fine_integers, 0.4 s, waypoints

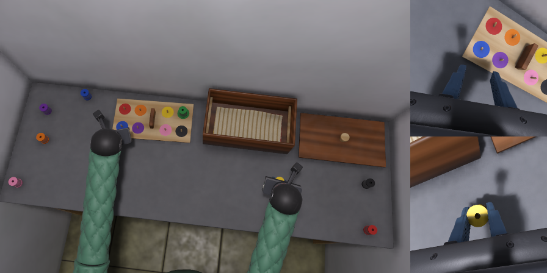R 575 -357 102, 40 -12 -91, -28 -96 0, 28. L 747 187 107, 42 8 -90, 19 -98 1, 44. Camera 363 -103 1288, 30 -1 -95, -2 -100 1
57542,-35742,10222,29775,-4278,6557,2757,74656,18690,10666,-30149,-2981,-6761,4351

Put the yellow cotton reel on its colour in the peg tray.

62097,-19770,10413,30291,-2192,6745,2574,68501,31380,10694,-29118,-6411,-6514,4351
